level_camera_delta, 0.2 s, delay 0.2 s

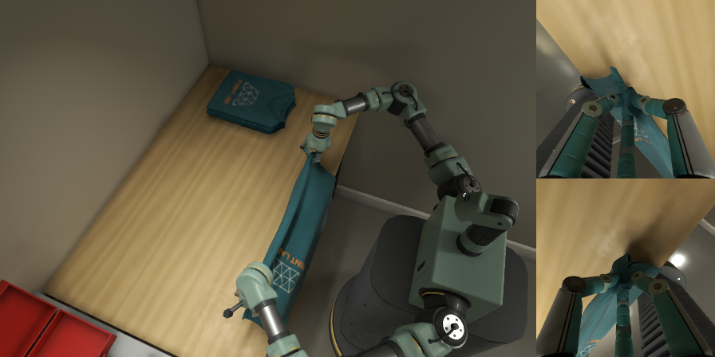R 148 1175 854, -7 100 3, 93 7 -37, 7, tips 0 -18 144, 8 -1 146, -8 -1 146. L -74 1174 305, -7 100 3, -92 -8 37, 5, tips 0 17 144, 8 -1 147, -6 1 146. Base. Camera 1297, -2 84 54, 100 3 0

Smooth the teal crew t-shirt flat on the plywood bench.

R466527514498500497522t500521488i465486468m536484467 L466528513498500497529t500475485i463518466m536517466 B500500500
